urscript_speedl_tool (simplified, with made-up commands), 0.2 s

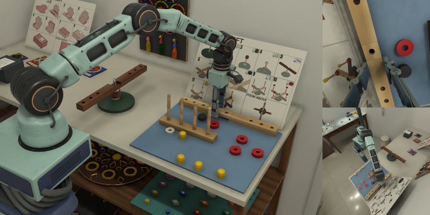R 220 796 1242, 1 100 0, -55 1 -83, 35. Base. Camera 1610, 0 54 84, 100 0 0

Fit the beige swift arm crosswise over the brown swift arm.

speedl(in_tool([0.000, 0.000, -0.033, 0.00, 0.00, 0.00]), a=5)
rq_move(206)
set_base([0.000, 0.000, 0.00])
